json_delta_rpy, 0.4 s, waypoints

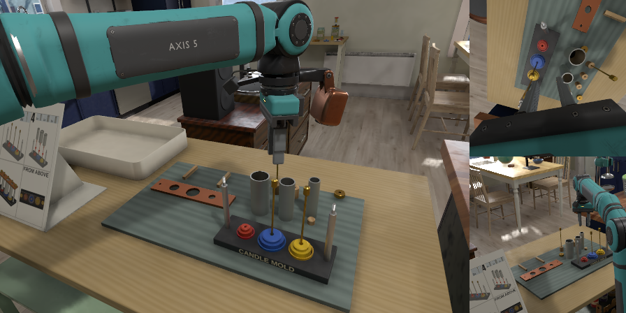R 619 -385 218, -6 1 -100, 90 44 -5, 34. Camera 119 -495 489, 82 32 -48, 34 -94 -5

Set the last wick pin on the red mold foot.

{"arm": {"position": {"x": 157.3, "y": 28.6, "z": -25.8}, "rotation": {"roll": 0.0, "pitch": -1.9, "yaw": 0.0}, "grip": 0.25}}
